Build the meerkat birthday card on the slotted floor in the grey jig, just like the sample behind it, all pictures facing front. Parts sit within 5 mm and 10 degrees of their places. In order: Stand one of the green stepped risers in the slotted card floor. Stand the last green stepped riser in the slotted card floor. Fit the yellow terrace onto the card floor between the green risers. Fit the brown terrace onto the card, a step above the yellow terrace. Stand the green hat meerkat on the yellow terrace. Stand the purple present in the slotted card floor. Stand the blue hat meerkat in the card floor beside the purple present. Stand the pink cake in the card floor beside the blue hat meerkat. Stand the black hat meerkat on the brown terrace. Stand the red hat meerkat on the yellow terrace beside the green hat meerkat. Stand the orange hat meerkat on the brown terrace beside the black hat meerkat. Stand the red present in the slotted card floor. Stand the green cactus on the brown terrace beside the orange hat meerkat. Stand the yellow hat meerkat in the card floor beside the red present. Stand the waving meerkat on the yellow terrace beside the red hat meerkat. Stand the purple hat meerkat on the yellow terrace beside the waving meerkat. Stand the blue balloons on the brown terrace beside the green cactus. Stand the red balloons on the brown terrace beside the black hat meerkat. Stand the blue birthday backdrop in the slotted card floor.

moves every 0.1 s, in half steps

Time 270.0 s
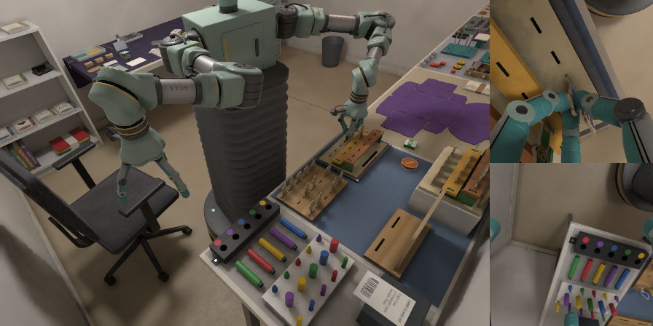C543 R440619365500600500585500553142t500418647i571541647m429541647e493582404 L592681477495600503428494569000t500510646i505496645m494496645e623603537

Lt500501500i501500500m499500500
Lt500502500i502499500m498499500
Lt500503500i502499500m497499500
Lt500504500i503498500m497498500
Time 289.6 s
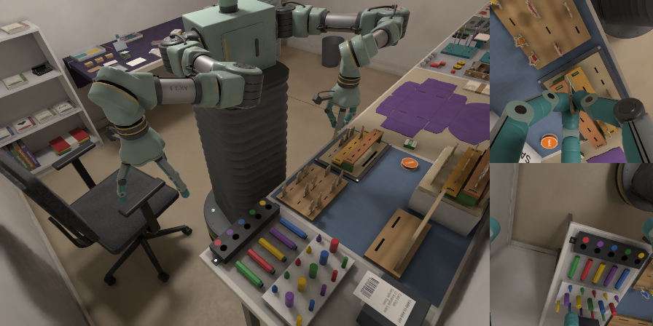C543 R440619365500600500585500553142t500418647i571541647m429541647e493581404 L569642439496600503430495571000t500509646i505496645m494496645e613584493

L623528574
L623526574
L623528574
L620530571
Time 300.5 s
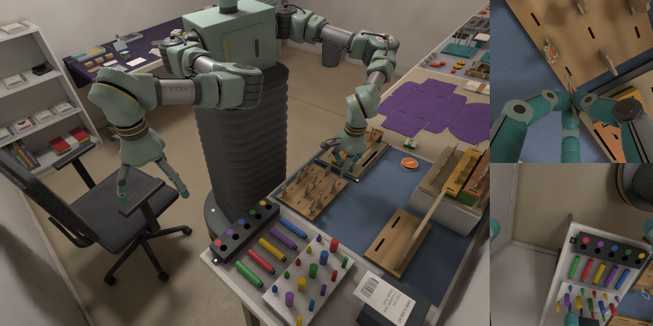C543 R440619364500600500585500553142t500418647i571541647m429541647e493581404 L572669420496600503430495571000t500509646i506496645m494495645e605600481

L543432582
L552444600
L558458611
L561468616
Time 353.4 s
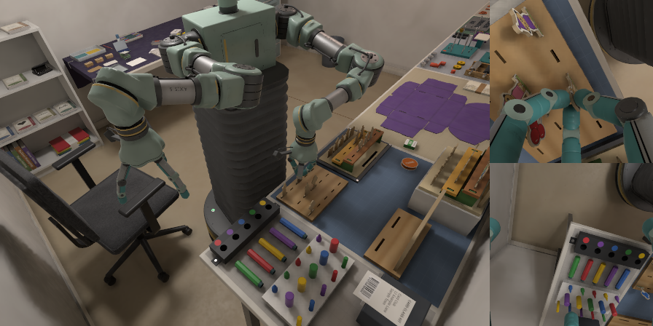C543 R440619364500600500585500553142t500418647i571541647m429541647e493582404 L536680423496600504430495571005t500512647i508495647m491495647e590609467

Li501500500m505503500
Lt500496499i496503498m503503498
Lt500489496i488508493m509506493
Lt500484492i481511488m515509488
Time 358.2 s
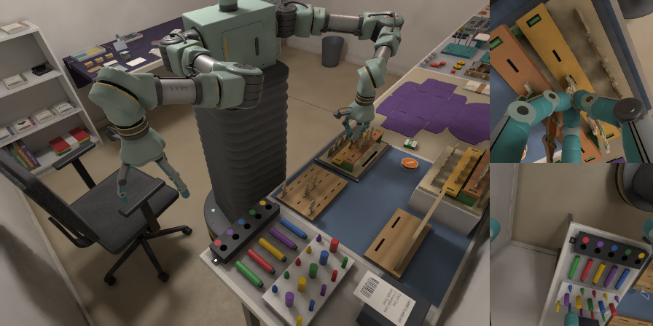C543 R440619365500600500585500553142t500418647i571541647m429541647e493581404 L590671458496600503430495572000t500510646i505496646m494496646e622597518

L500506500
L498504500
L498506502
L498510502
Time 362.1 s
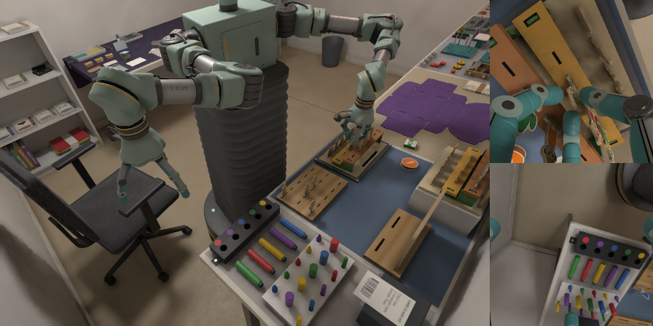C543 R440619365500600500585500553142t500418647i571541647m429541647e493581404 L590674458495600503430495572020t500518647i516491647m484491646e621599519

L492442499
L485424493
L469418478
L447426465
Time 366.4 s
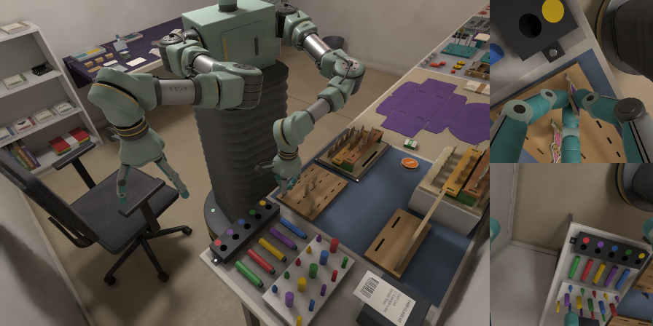C543 R440619364500600500585500553142t500418647i571541647m429541647e493581404 L521680408496600504430495571004t500512647i508494647m493495647e572608456

Lt500486494i485510492m511507492
Lt500481490i480512486m516511487
hold
Li483512487
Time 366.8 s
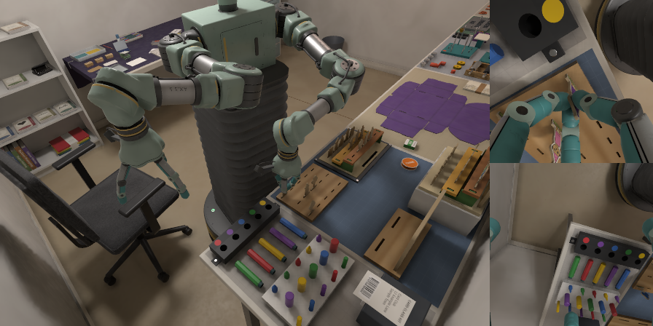C543 R440619364500600500585500553142t500418647i571541647m429541647e493581404 L521680408496600504430495571000t500509647i505495646m494496646e572608456

Lt500484491i482512487m517511487
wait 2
L502496502
L502484502
L501468504
L507444507
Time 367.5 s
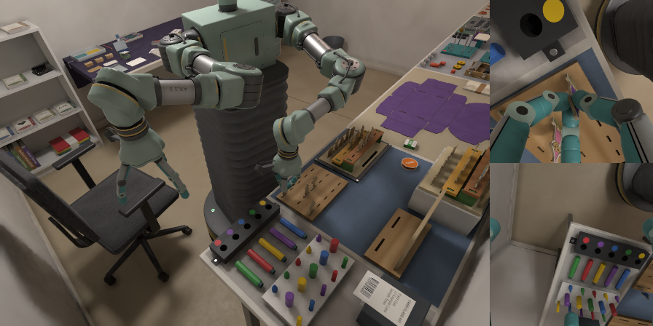C543 R440619364500600500585500553142t500418647i571541647m429541647e493581404 L521678408496600504430495571000t500509647i505495646m494496646e572607455

L518424515e526460504
L540416529
L561420547
L585434563
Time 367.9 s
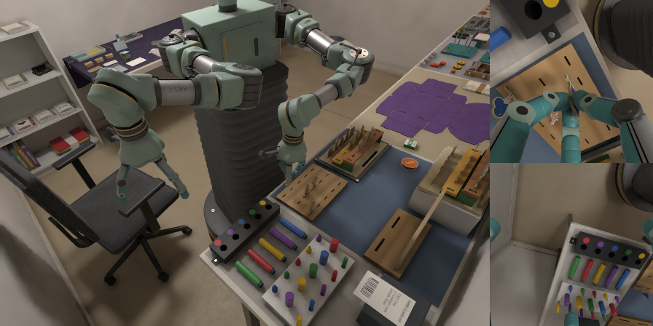C543 R440619364500600500585500553142t500418647i571541647m429541647e493581404 L526666412497600503430495571000t500509647i505495646m494496646e579600458

L603448574
L614464582
L617474585e601484594
L617480587
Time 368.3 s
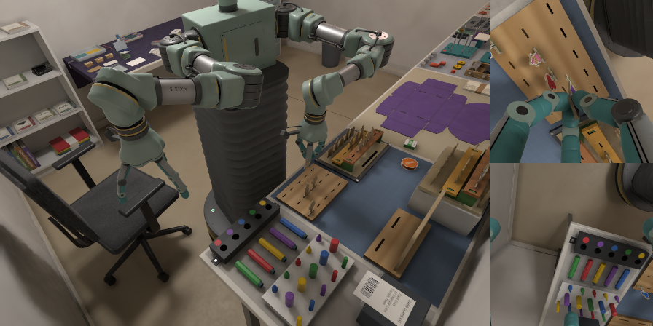C543 R440619364500600500585500553142t500418647i571541647m429541647e493581404 L544659424496600503430495571000t500509647i505495646m494496646e597594471

L617484587
L619486585
L617488585
L615498585
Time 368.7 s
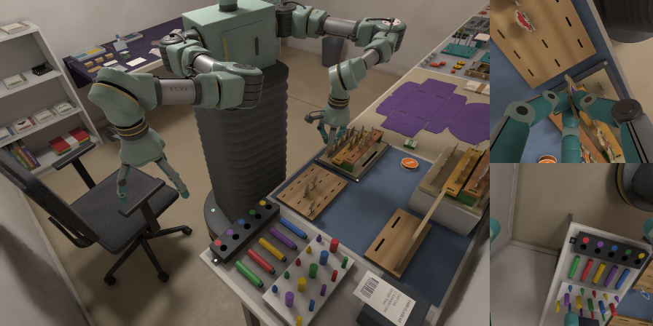C543 R440619364500600500585500553142t500418647i571541647m429541647e493581404 L564657438496600503430495571000t500509647i505495646m494496646e611592489

L608512579
L590532568
L568550552
L543562534
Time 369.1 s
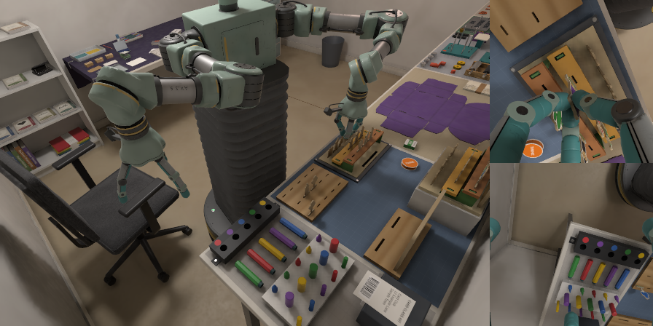C543 R440619365500600500585500553142t500418647i571541647m429541647e493581404 L580661449496600503430495571000t500509647i505495646m494496646e619592506

L524562516
L507546507e499536506
L500524502
hold
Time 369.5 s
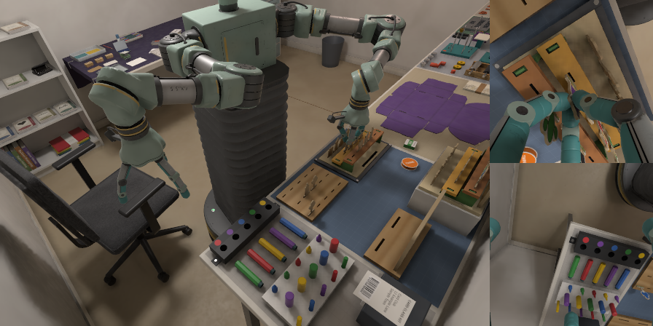C543 R440619364500600500585500553142t500418647i571541647m429541647e493581404 L583670451496600504430495571000t500509647i505495646m494496646e619597509

hold
hold
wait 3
L496498499
hold
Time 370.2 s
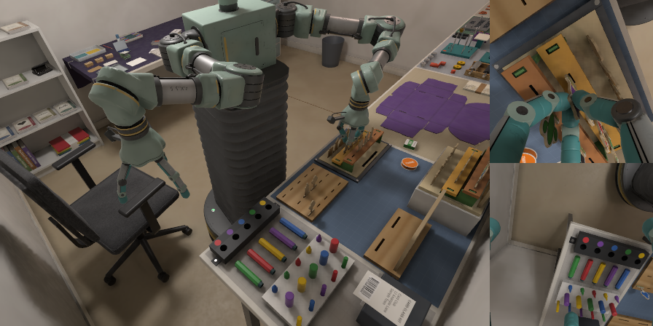C543 R440619364500600500585500553142t500418647i571541647m429541647e493581404 L583670451496600504430495571000t500509647i505495646m494496646e619598509

hold
hold
hold
L498500502500502500500
L498504502498504500500
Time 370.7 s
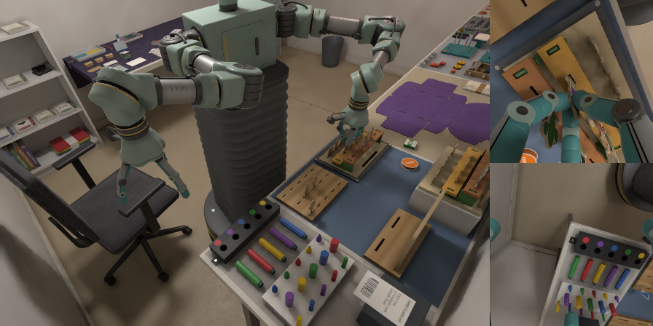C543 R440619365500600500585500553142t500418647i571541647m429541647e493581404 L583670451496600504430495571000t500509647i505495646m494496646e619598509

L498506502
L498506502
L498504502
L498506502
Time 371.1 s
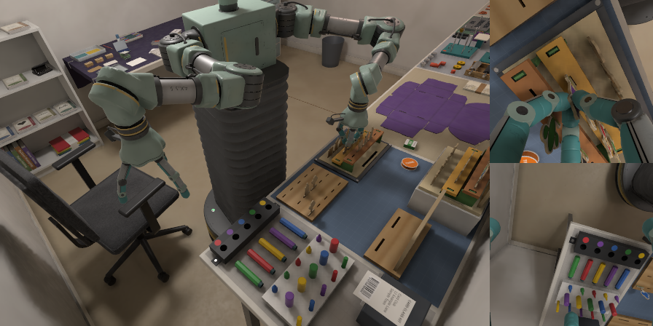C543 R440619365500600500585500553142t500418647i571541647m429541647e493581404 L582672451497600503431495572000t500509647i505495646m494496646e619599509

L498508502
L500510502
L500512502
L500510502
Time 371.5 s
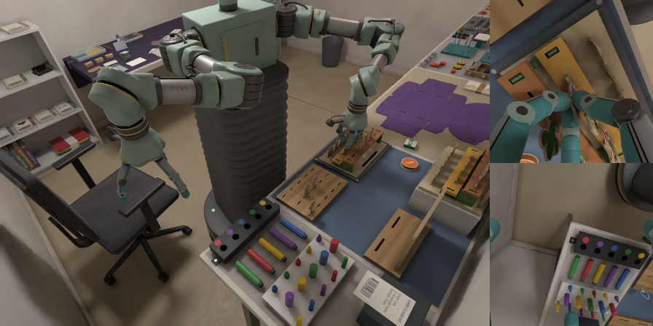C543 R440619364500600500585500553142t500418647i571541647m429541647e493581404 L583674451496600503431495572000t500509647i505495646m494496646e619600509

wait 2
Lt500487493i486510490m514509490
Lt500495498i494504497m506504497
Lt500501500i501500500m499500500
Lt500502500i502499500m498499500
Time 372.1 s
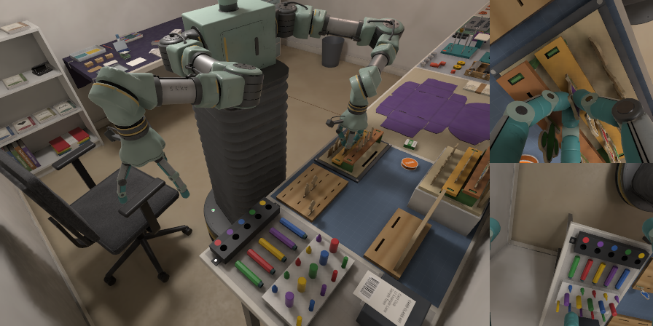C543 R440619365500600500585500553142t500418647i571541647m429541647e493581404 L583674451496600503431495572003t500511647i506495647m493495647e619600509

Lt500503499i503499499m498499499
Lt500503499i503498499m497498499
Lt500507500i508496500m493497500
Lt500505500i507497501
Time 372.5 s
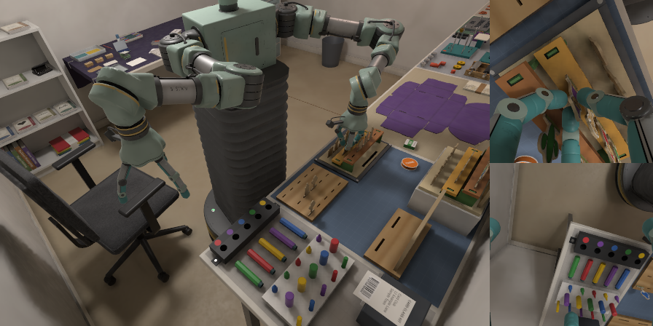C543 R440619364500600500585500553142t500418647i571541647m429541647e493581404 L583675451496600503431495572014t500517647i512492646m488493646e619600509

Lt500502500
hold
Li501500500
hold
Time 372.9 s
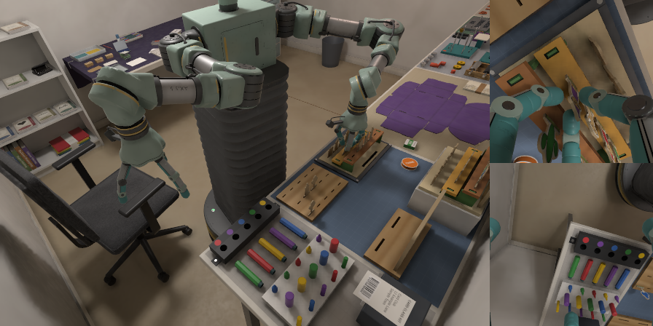C543 R440619365500600500585500553142t500418647i571541647m429541647e493581404 L583674451496600503431495572018t500517647i515491647m485491646e619600509

hold
L498496502
L498494502
L498482502
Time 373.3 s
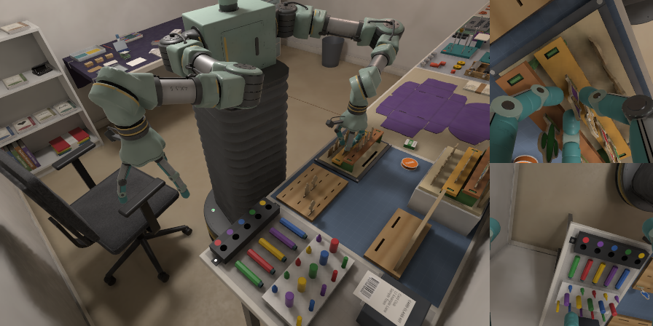C543 R440619365500600500585500553142t500418647i571541647m429541647e493581404 L583674451496600503431495572019t500517647i515491646m485491646e619600509

L498466502
L498440500
L494420497
L487412483
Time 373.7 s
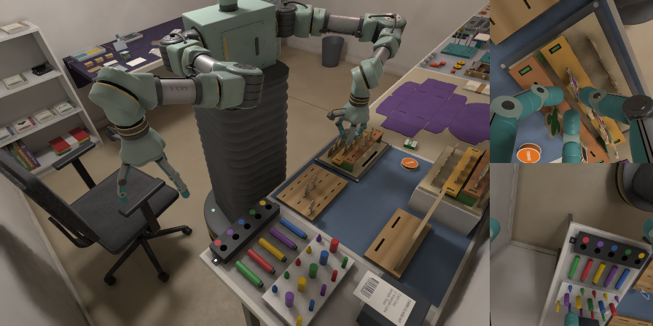C543 R440619365500600500585500553142t500418647i571541647m429541647e493581404 L582665450497600503431496572019t500517647i515491646m485491646e619596509

L477418470
L459434442
L445448420
L430468399
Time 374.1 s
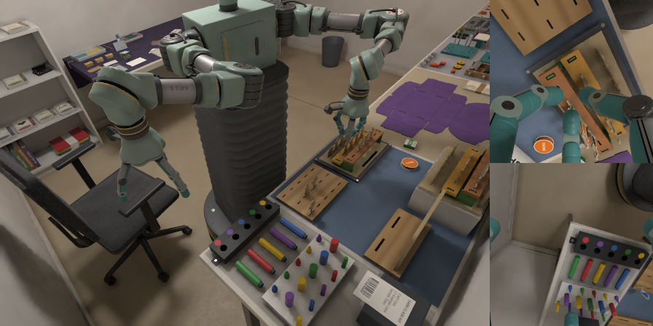C543 R440619365500600500585500553142t500418647i571541647m429541647e493581404 L576654441496600503431495572019t500517647i515491646m485491646e617589500

L424482390
L420494385500498500500
L420500385
L420504387
